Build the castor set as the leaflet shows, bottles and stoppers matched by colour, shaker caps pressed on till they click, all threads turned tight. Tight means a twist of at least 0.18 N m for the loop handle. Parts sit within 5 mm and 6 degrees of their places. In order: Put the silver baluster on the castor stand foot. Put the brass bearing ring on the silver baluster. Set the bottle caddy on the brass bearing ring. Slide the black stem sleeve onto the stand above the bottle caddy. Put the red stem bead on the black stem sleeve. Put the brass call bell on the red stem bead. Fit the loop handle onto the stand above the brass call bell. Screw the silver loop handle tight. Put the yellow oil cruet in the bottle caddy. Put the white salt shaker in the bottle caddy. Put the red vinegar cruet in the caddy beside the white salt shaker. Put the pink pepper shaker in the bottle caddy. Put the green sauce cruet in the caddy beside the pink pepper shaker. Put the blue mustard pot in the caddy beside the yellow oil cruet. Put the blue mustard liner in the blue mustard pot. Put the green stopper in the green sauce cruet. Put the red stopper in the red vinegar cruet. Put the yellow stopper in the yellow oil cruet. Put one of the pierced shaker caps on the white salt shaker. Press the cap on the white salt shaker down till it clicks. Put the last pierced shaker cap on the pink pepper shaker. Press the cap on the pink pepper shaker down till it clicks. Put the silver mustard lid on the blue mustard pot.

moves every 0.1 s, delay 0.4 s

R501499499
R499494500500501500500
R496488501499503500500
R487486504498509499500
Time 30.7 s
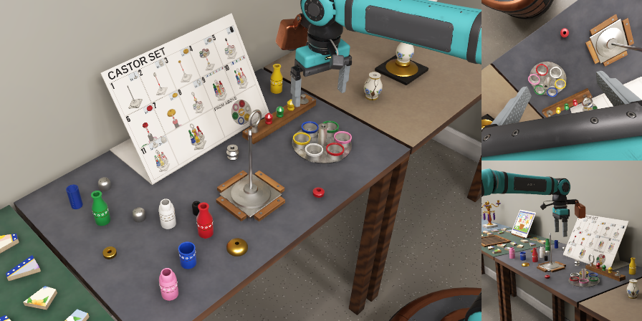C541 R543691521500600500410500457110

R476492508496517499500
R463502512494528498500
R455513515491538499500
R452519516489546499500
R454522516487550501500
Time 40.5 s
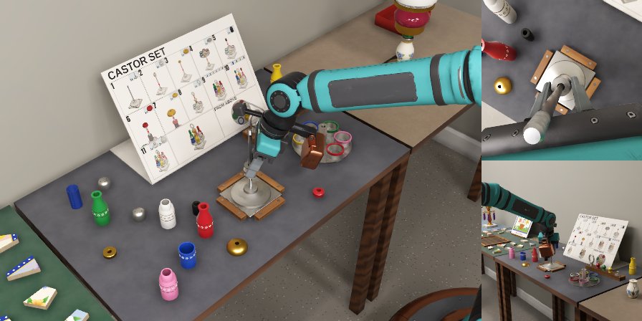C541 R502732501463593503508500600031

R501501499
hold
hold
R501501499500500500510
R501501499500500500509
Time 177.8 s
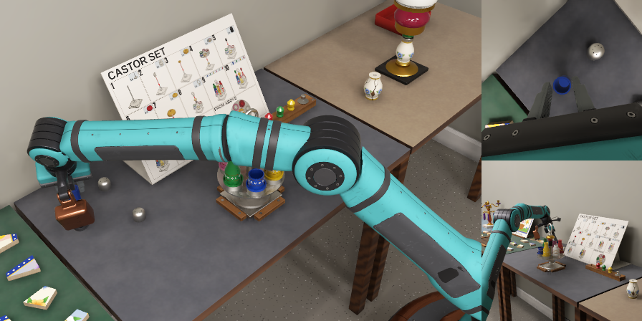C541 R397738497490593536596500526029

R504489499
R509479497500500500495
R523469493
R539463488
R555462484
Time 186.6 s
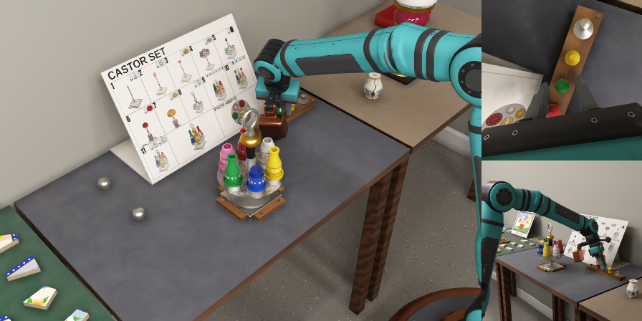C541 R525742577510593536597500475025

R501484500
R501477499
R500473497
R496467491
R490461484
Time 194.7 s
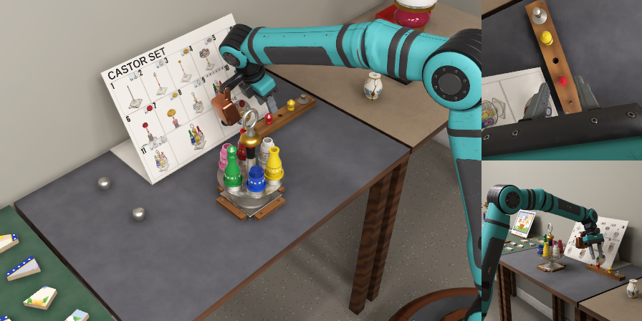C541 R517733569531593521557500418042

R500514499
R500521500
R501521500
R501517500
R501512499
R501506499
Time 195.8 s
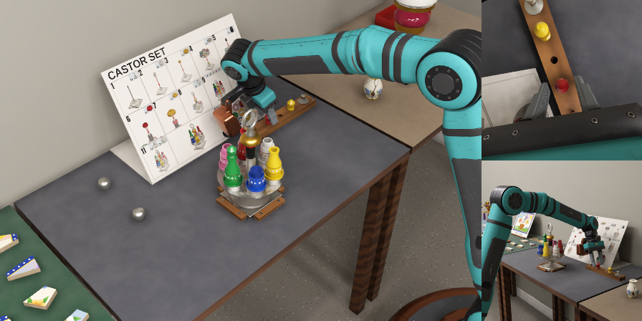C541 R517742569531593521558500418042

R501491500
R502484499
R501477499
R501474498
R499469494500505500500
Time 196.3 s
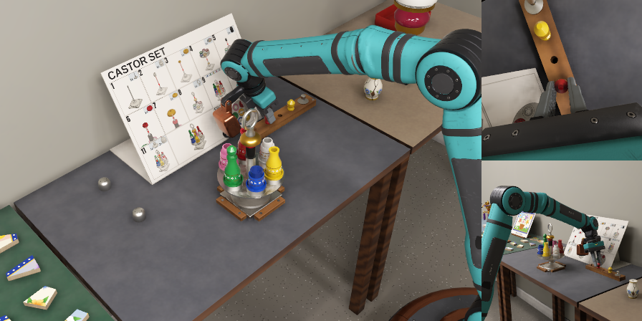C541 R517742570531593521558500418020

R497463488500511500500
R493456475500523500500
R488452463500534500500
R484453452500544500500
R482456447500550500500
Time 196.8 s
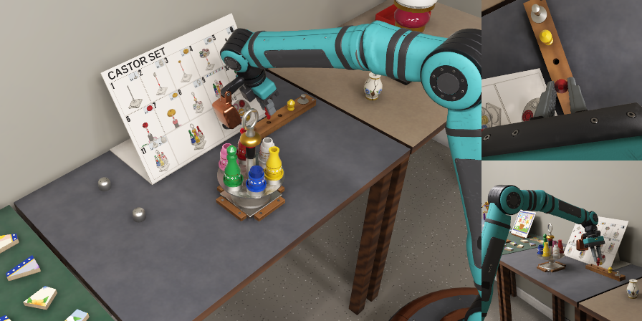C541 R517732568531593521555500417020

R482460444500553500500
R481463442499554500500
R480467440499551500500
R481472441499546500500
R482478446499537500500
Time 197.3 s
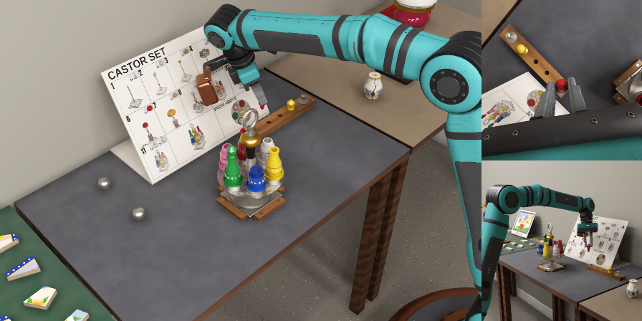C541 R510713551537593502502501400020

R485483453499528501500
R488489465499518501500
R492494474
R496497486500504500500
hold
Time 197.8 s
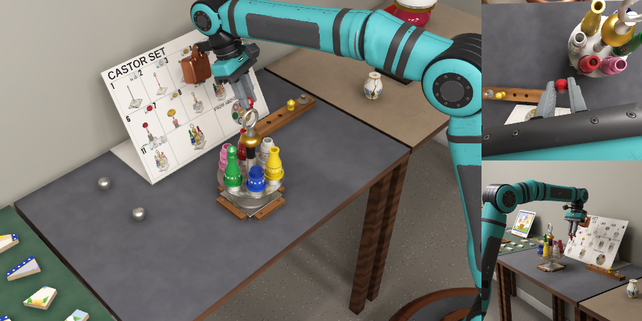C541 R502701527530593478439501421020

R501499498
hold
hold
hold
hold
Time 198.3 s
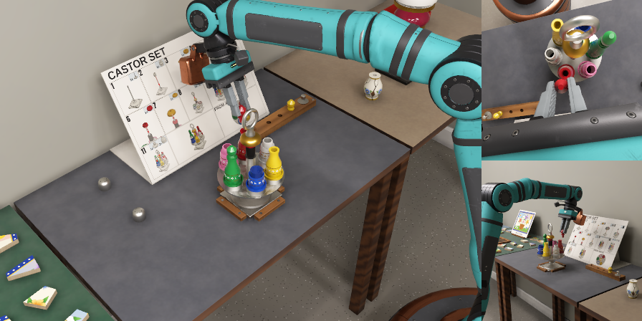C541 R498700519526593474429500429020

R504499493
R507500487
R508502486
R506504490
R503506496
R501506499
R501506500
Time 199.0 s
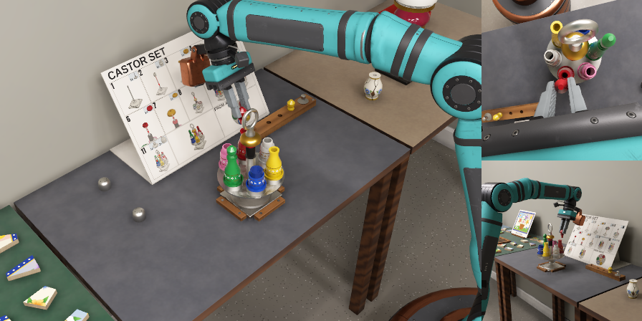C541 R500700516527593474429500429020

R501506500
R501507499
R501508499
R502509499
R502510499
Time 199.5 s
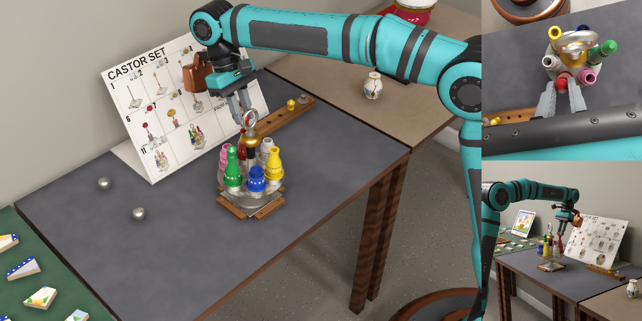C541 R500703515527593474429500429020

R502511499
R502511499
hold
hold
hold
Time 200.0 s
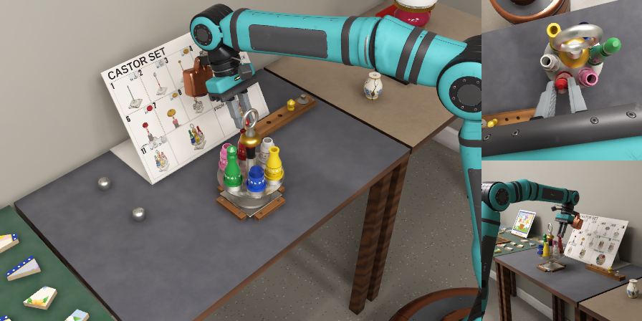C541 R500706515526593474429500429020

R501502500
R501498500500500500510
R501497500
hold
hold
R501496500
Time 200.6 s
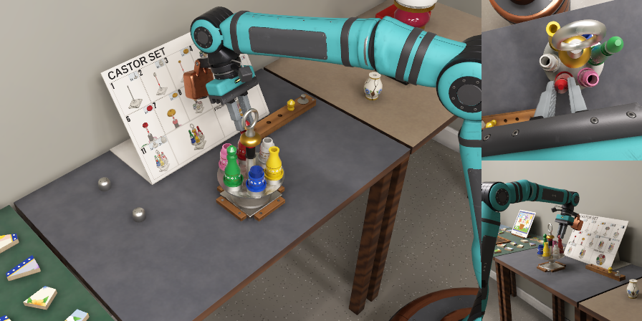C541 R500707515527593473429500429031

R501488500
R501478500
R502469501
R504468504
R507477513500505500500
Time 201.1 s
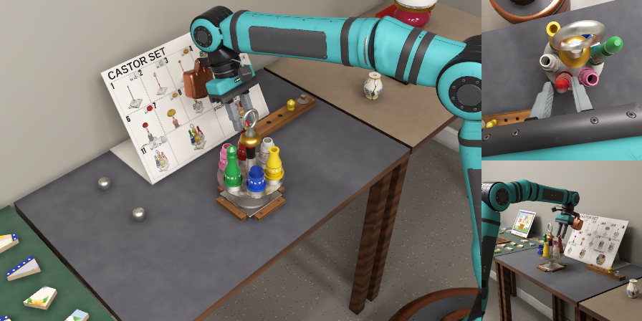C541 R500706515527593474429500429030

R512491524500512500500
R518508537500523500500
R523520546500534500512
R525528551500544500500
R525532553500550501500
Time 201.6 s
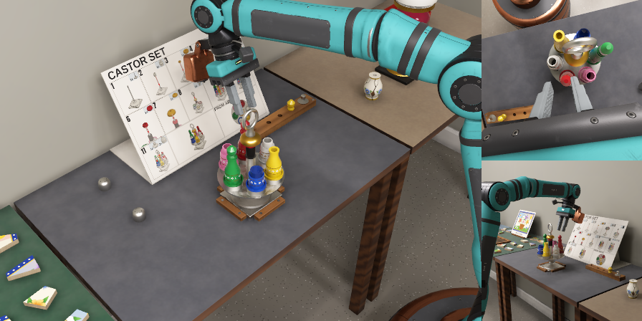C541 R502695519525593473426500433030

R524533551500553501500
R524533549500555500500
R523532547501555500500
R523532547501555500500
R523531548501555500500
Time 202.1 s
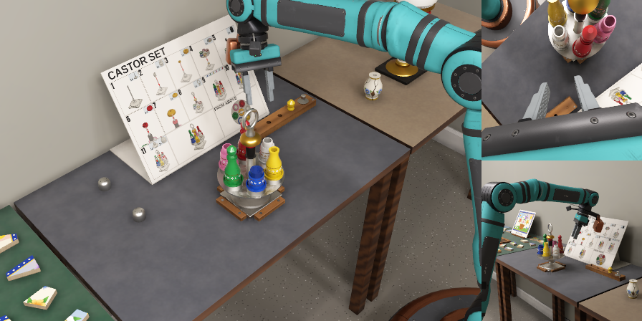C541 R512707540503593462401500490042

R524532550500554500500
R525532553500552500500
R525530553501548500500
R523524550501539500500
R520518543501529500500
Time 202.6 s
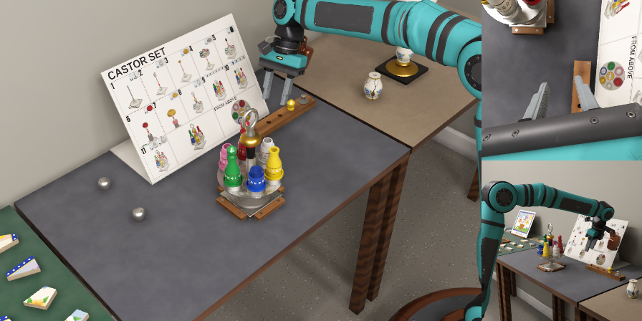C541 R521721561475593472425500566042

R516511533501517500500
R512506524
R507501513
hold
hold
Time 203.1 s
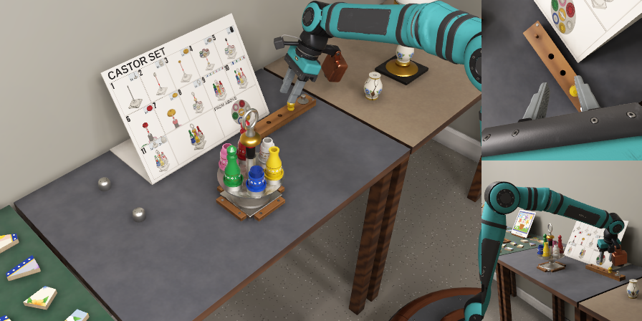C541 R531732581463592489471500596042

hold
R500499499500501500500
hold
R500503499
R501509499
R501517499
